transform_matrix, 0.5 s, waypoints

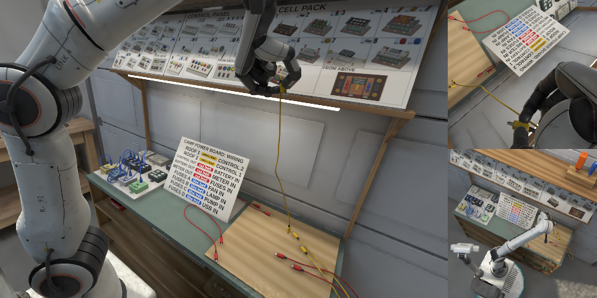R 473 -278 607, 61 -54 -58, 19 81 -55, 0, tips 25 51 154, 26 79 156, 10 64 89, -14 61 79, -31 60 72. Base. Camera -33 -426 662, 78 48 -40, 54 -84 6
matrix: -0.770 0.194 0.608 0.473 -0.225 0.809 -0.543 -0.278 -0.597 -0.555 -0.579 0.607; gripper: 0.000; thumb: 0.025 0.051 0.154; index: 0.026 0.079 0.156; middle: 0.010 0.064 0.089; ring: -0.014 0.061 0.079; little: -0.031 0.060 0.072
base: 0.000 0.000 0.000

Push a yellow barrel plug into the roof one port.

matrix: -0.770 0.195 0.608 0.473 -0.225 0.808 -0.545 -0.276 -0.597 -0.556 -0.578 0.608; thumb: 0.026 0.055 0.152; index: 0.027 0.074 0.153
base: -0.019 0.139 0.002
